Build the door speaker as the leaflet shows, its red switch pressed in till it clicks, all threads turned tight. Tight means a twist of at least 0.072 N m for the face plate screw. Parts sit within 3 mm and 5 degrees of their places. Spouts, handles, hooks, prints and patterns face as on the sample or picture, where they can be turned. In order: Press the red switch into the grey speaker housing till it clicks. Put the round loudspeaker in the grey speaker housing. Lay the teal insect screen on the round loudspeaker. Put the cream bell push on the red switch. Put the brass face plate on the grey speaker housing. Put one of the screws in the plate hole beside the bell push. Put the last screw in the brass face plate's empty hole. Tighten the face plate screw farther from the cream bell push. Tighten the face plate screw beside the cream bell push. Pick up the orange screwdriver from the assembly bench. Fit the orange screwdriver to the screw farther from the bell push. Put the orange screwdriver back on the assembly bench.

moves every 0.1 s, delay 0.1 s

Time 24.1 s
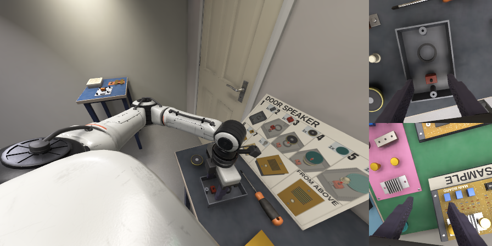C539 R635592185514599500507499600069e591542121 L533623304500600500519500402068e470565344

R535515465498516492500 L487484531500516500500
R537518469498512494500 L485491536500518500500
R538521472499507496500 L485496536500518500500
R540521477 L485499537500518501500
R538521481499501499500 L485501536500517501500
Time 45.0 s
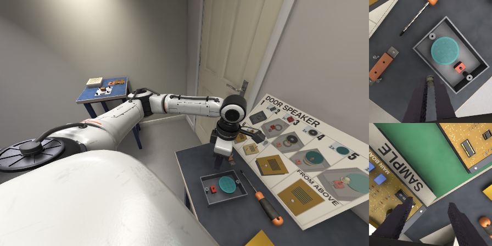C539 R612603231512597523411500546071e608540140 L539614321501600501462501408014e469558346

L489512466499495500500
L494515480
L498514492
L500508498
L500503500
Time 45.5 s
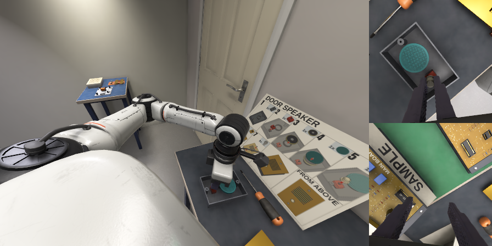C539 R612603231512597523411500546071e608540140 L533619303500600500469500405014e471562345

hold
hold
L501501500
L501502500
L501502500
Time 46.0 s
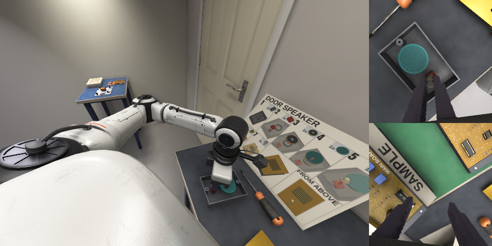C539 R612603231512597523411500546071e608540140 L533620303500600500469500405014e471563345

L500503500
L500503500
L500503500
L500503500
L500504500
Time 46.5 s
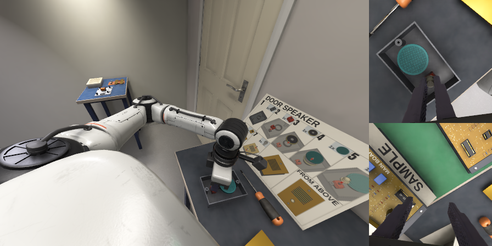C539 R612603231512597523411500546071e608540140 L534621303500600500469500405014e471563344

L500504500
L500505500
L500507500
L500507500
L500503500
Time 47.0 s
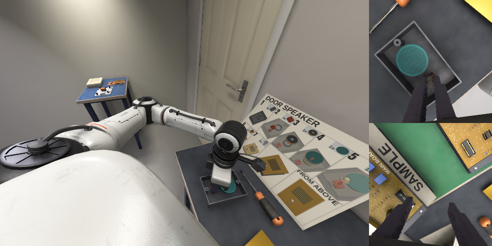C539 R612603231512597523411500546071e608540141 L534623303501600500469500405014e471564344

L500501500
hold
hold
R495501502499502500540 L500500500500500500510
R489503504499504501540
R478505508498506502540
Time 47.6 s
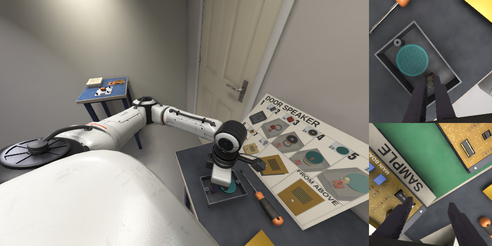C539 R611603231512597522412500548071e608540141 L534623303500600500469500405014e471564344

R468508511496509502540e515493532 L500499500
R461510514495512503540
R457510515495513503538 L500498500
R454511515496513504500 L500494500
R453512516496514505500 L500489503
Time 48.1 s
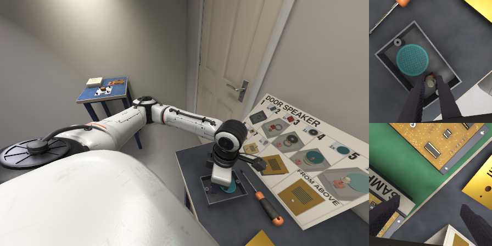C539 R593607238512598513422501563128e616537160 L534622303500600500469500405024e471564344

R453512516496514505500 L502483514
R453512516496514505500 L503479528
R453512516497514505500 L505481540
R455513516497513505500e493507551 L506486548
R462514514497511505500 L506489551e489486503
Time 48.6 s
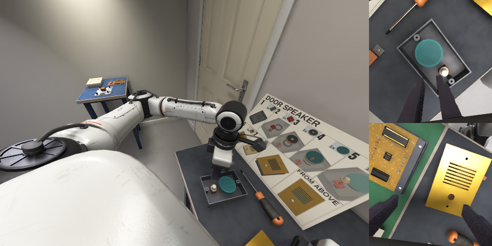C539 R568614246506600504441501581128e618539193 L535613314501600500469500405024e468559346

R471514511498509504500 L507491552e493488502
R483513506500506503500 L507491551
R493511502 L507491551
R498507500 L507491552
L506491551
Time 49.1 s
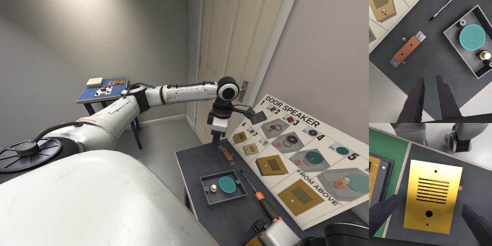C539 R555621251501600500453500588128e615544208 L539608342500600499469499405024e465554347

L506491547501500500500
L506493541
L505495530
L503497518
L501498508
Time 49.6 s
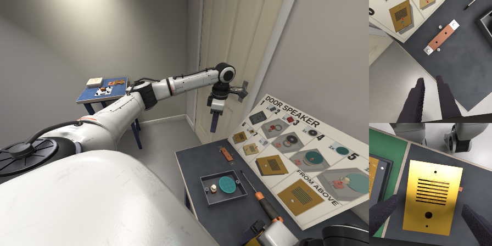C539 R554622251500600500453500588128e615545207 L542604365500600499469499405024e471551347

L501500502
hold
hold
hold
hold
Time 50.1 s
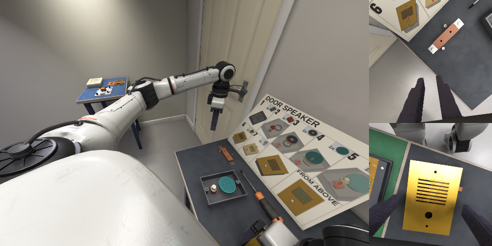C539 R554622251500600500453500588128e615545207 L543604367500600500469500405024e471550347

R500505500
R499510501
R499514501
R499515500
R500513500
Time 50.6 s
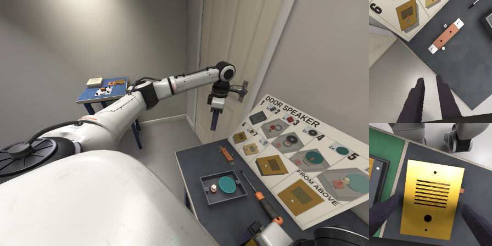C539 R554627252500600500453500588128e614547208 L543604367500600500469500405024e471550347

R500510500
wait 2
R500500500
hold
R500500500500501500474
hold
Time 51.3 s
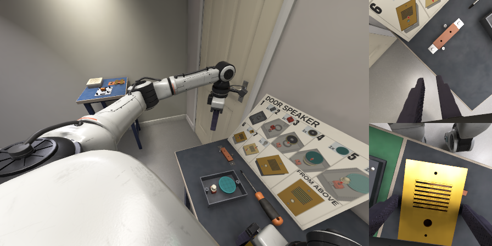C539 R554630251500600500453500588128e614550208 L543604367500600500469500405024e471550347

hold
hold
R500499500
R500494500
R499488501500499500500
R498480507500496500500
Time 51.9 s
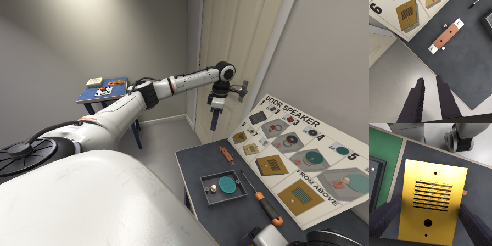C539 R554630251500600500453500589112e614549208 L543604367500600500469500405024e471550347

R496475514500491500500
R494475525500487500500
R491478535500484500500
R490482540500482500500
R490485542501482500500
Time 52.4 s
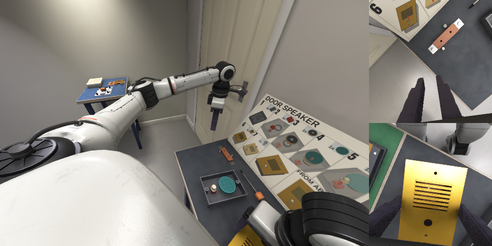C539 R552618262500600499438501578112e611543216 L543604367500600500469500405024e471550347

R490489543501482500500
R491492543501482500500
R491496543501482500500e478498527
R491500542501482500500e476499526
R492507537501483500500e478504522
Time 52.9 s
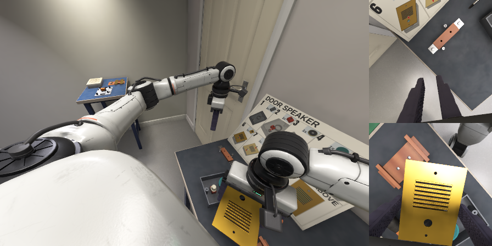C539 R547614285500600499415500552112e600542232 L543604367500600500469500405024e471550347

R494512529501486500500e482507517
R497512517501490500500
R499510506501490500500
R500506500501474500500
R501501499500456500500
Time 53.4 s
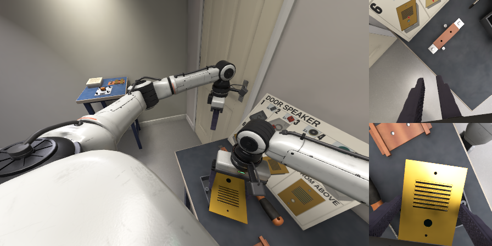C539 R544619298500600500404500528112e592544240 L543603367500600500469500405024e471550347

R501498500500448500500e501498499
R500498500500446500500
R500499500500446499500
R500499500500446499500e498498502
R500498500500445500500
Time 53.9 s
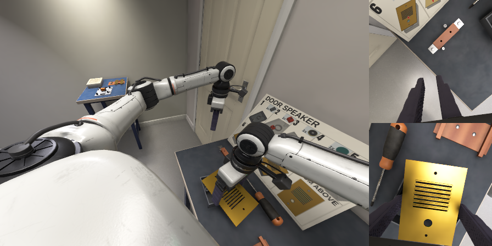C539 R544620298500600500415500448112e592545240 L543604367500600500469500405024e471550347

R500498499500445500500
R500498499500446500500e501497499
R500498500500449500500
R500498501500468500500
hold
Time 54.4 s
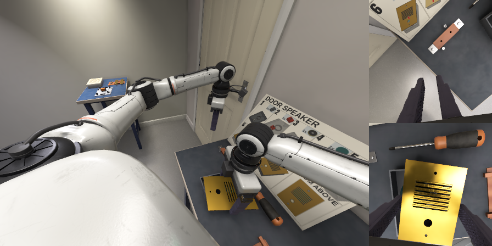C539 R544620298500600500510500401112e592545240 L543604367500600500469500405024e471550347

hold
R500498499500500500500
hold
R500498500
R498498504
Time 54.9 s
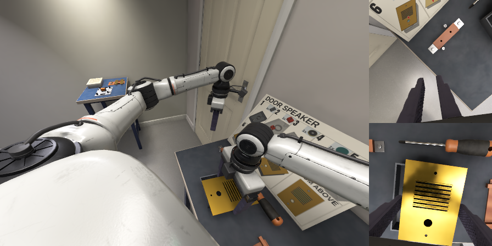C539 R544620298500600500520500402112e592545240 L543604367500600500469500405024e471550347

R497498508500499500500
R496499511
R496499514501500500500
R496498513
R497498509
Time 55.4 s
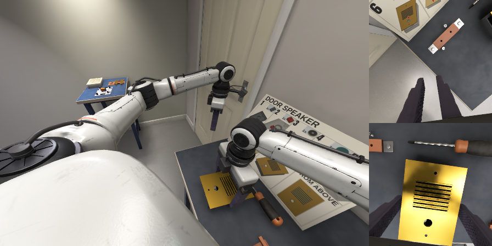C539 R542621303500600500520500402112e588546243 L543604367500600500469500405024e471550347

R499500505
R500502502
R500502500
R500502499
R500503499
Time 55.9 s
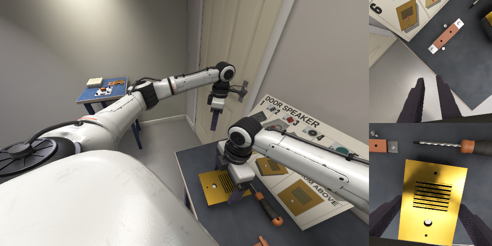C539 R542622305500600500520500402112e586547244 L543604367500600500469500405024e471550347

R500503500
R500502500
R499502500
R499503500
R500502500
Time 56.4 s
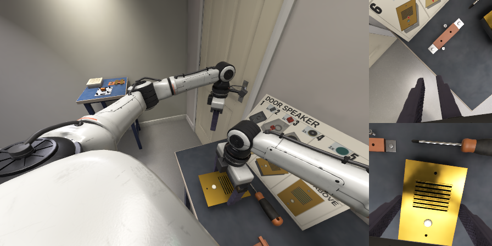C539 R542624305500600500520500402112e586548244 L543604367500600500469500405024e471550347

R500500500
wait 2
R500501500500500500516 L502501498500498500497
R500500500 L506503495500496500497
L511506489500492500500
L516509484500489500500
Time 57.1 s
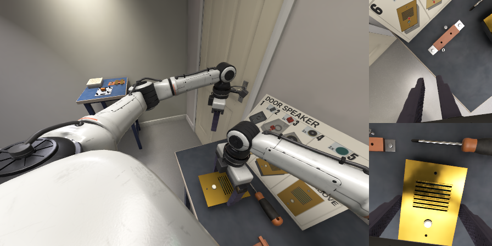C539 R542625305500600500520500402124e586548245 L544605366500600500472500404021e472551347

L520511480500486500500
R500499500 L522512478500484500500
R500495500 L522513477500483500500e518506495
R501489498 L522514477500483500500e519504495
R505482490e510486494 L523515478500483500500
